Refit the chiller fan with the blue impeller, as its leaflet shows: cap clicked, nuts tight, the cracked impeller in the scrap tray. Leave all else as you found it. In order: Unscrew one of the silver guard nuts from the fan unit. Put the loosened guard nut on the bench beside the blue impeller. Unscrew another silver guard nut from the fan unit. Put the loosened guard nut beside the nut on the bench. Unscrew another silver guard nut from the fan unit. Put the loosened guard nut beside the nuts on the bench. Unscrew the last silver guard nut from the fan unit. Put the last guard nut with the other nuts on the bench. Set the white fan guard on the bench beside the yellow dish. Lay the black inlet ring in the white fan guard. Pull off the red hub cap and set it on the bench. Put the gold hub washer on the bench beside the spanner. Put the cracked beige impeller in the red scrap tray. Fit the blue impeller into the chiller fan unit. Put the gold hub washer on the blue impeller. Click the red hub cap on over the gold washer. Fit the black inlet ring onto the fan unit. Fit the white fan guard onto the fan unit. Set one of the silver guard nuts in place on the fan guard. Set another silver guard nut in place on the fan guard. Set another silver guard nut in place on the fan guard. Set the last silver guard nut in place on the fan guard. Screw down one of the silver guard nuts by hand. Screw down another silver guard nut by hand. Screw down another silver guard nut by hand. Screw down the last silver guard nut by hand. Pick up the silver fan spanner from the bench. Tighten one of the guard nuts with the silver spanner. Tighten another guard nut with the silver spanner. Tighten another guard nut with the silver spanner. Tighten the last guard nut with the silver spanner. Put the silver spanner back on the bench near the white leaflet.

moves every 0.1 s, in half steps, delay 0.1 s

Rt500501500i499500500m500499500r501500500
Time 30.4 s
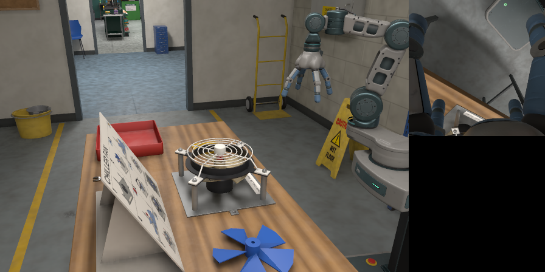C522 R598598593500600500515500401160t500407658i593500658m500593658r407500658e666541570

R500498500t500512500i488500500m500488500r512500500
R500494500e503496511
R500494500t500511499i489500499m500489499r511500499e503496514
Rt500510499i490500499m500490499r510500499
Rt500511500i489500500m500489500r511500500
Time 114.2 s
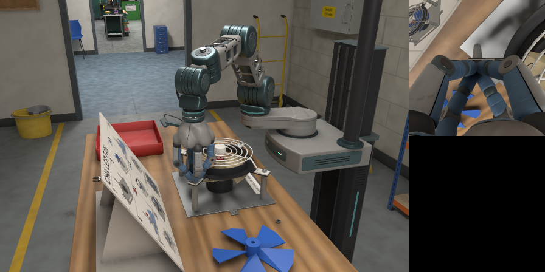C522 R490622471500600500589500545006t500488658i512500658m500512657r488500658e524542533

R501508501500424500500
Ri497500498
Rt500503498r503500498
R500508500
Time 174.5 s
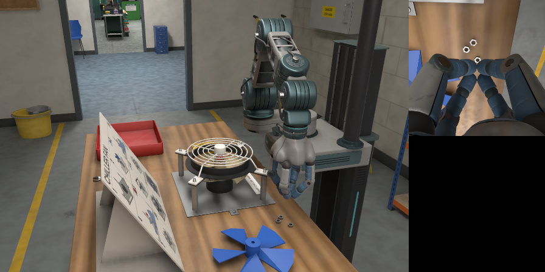C522 R553626459500600499582500442009t500486657i514500657m500514657r486500657e549536524

R477452571501612499500t500506498i491500496m500491496r508500496
R475460575503612500500t500501499i498500499m500498499r501500499
R475464578503612500500t500499501i501500501m500501501r498500501
R475468580501614499500t500502499i497500499m500497499r502500499
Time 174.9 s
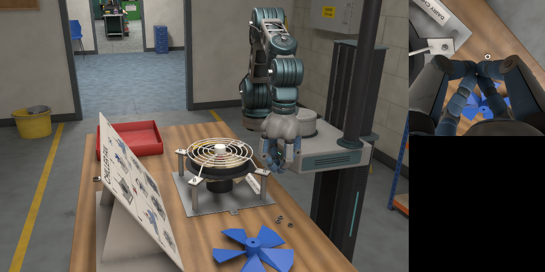C522 R547615476500600500502500400005t500488657i512500657m500512656r488500656e546528545

R475472580500614500500r503500499
R474476582501612499500t500505497i493500496m500493496r507500497
R474480582501612499500t500502499i497500498m500497498r503500499
R473482583501612499500
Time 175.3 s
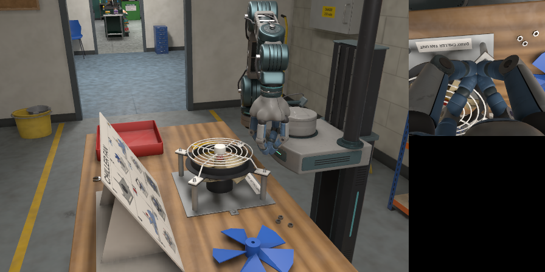C522 R542610491500600499435499424003t500489656i511500657m500511656r489500656e545525558

R473484583501612499500
R474488585503612500500m500497499
R474492585503614500500
R474498585500614500500
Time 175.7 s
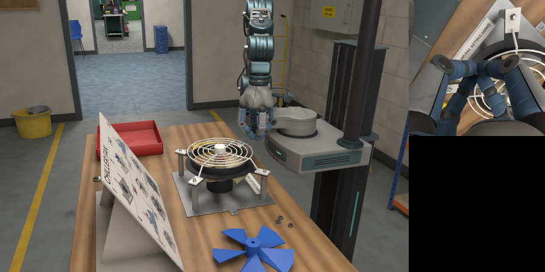C522 R536607511500600500400500508004t500488657i511500657m500512657r488500656e546524581

R473502583500612500500
R474508579501612499500
R477516573501612499500e518500555
R481524561503612500500e517498540
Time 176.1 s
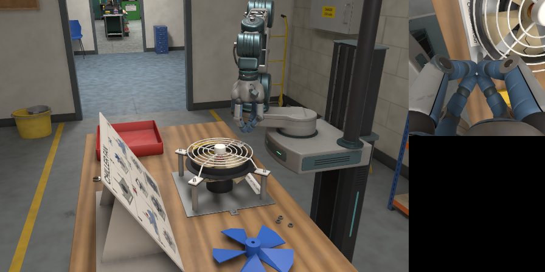C522 R530609528500600500439500579004t500488657i511500657m500512657r488500656e550525595

R487530547501608501500e513498524
R491536525500592500500
R496536510500570500500
R499522504500538500500
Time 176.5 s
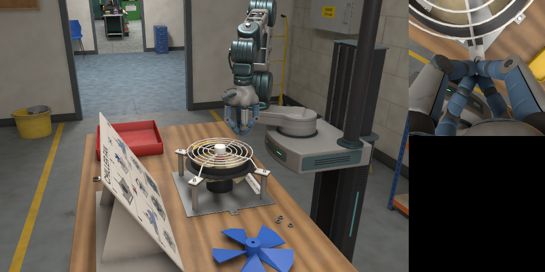C522 R528616535500600500502500600004t500488657i511500657m500512657r488500656e551525598

R500508500500512500500
hold
hold
hold
hold
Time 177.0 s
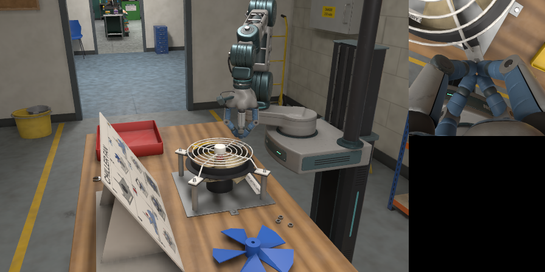C522 R528617535500600500508500600004t500488657i511500657m500512657r488500656e551525598

hold
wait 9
R500514500500506500500
R500530500500512500500
R500534500500510500500
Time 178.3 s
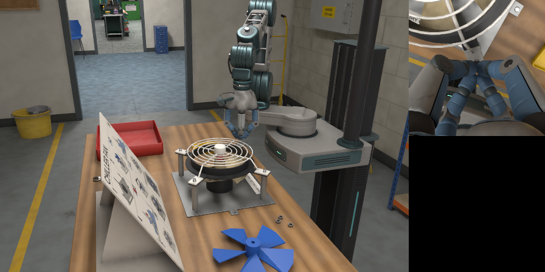C522 R528620535500600500512500599004t500488657i511500657m500512657r488500656e551524596

R500526500499496501500
R500514500499450501500
R500506500500404500500t500503499i495500498m500495498r504500498
R500506500500382500500i495500498r505500498
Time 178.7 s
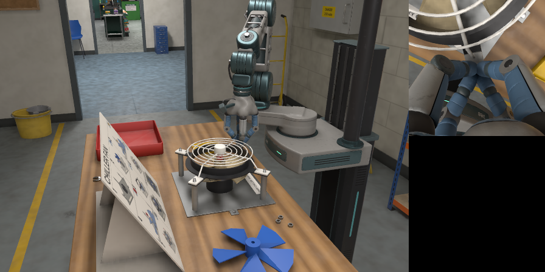C522 R528623535500600500478500598003t500489656i510500656m500511656r489500656e550524595

R500506500500378500500t500503499m500495498
R500506500500378500500
R500506500503376500500
R500506500503376500500i497500499m500495497r502500499
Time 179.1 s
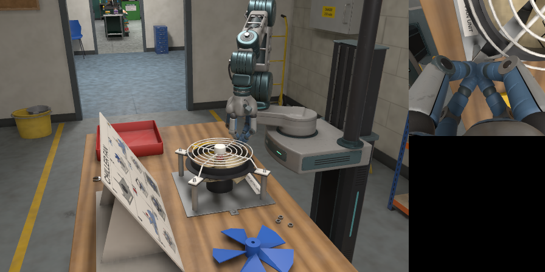C522 R528623535500600500410500544001t500490656i508500655m500510656r492500655e550524595

R500506500500376500500
R500506500500378500500t500503499r503500499
R500506500501378499500r503500499
R500506500501376499500
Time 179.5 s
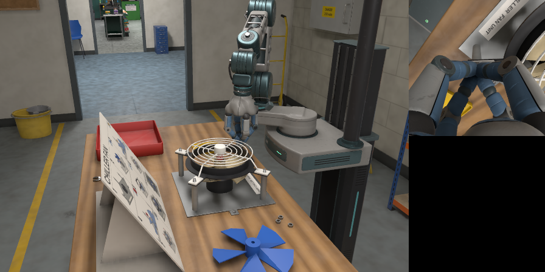C522 R528623535499600500409499458001t500490656i508500655m500510656r492500655e550524595

R500506500501376499500i497500499m500495498
R500508500500376500500
R499508499500376500500t500502499i498500499m500496499r502500499
R499508499500378500500t500502499i499500500m500497499r501500500
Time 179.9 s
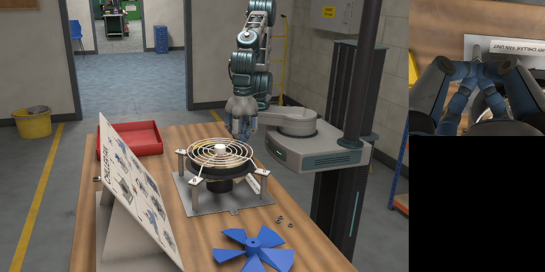C522 R528623535500600500466500406001t500490657i508500655m500510656r492500655e550524595

R499508499501378501500t500501499m500498499r500500501
R500508500501376501500i500500501r499500501
R500508500500376500500t500501500m500499500
R500508500501378499500m500498499
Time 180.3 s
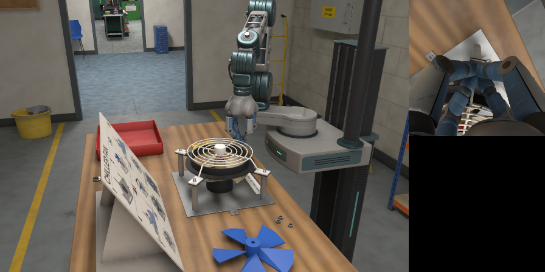C522 R528623535500600500562500422002t500490656i508500655m500511657r492500655e550525595

R500508500501378501500t500502499i499500499m500496498r500500499
R500508500501376501500t500502499i499500500m500496498r500500501
R500508500500376500500t500501500i500500501r499500501
R500508500500378500500i499500500
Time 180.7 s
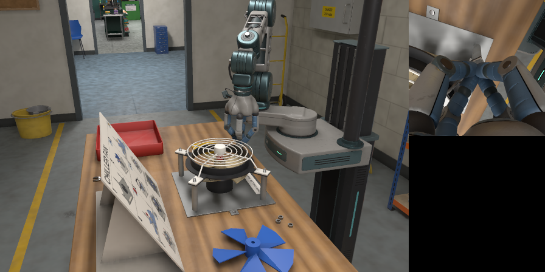C522 R528623535500600500600500500004t500490657i508500656m500513658r491500655e550525595

R500508500500378500500t500502499r501500500
R500508500500376500500t500501499r500500501
R499508499501384499500i500500501m500496499r499500501
R499508499500426500500i501500501m500497499
